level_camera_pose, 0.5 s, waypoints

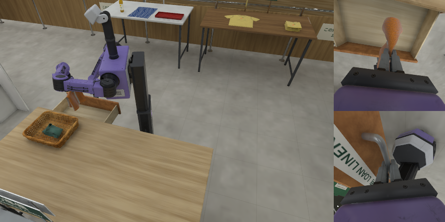R -689 1330 1509, 15 77 -62, 24 58 77, 12. L -797 1072 1362, 0 100 0, -95 0 31, 9. Base. Camera 2010, -1 70 72, 100 1 0
R328832627515577438524558577012 L301768591500600500405500531009 B500500500

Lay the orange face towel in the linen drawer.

R330832632516577438525557578000 L300772591499600500405499530005
